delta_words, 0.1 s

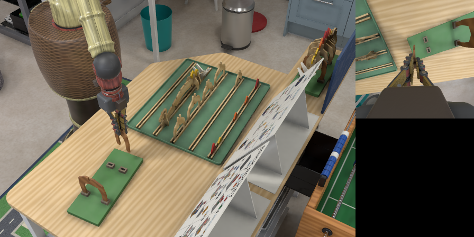R -234 1008 965, 0 100 2, -69 1 -72, 5. Base. Camera 1171, -2 71 71, 100 3 0

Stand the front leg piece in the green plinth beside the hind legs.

R left 13 down 7 near 32 tipnear 1 ccw 9 close 5 B500500500
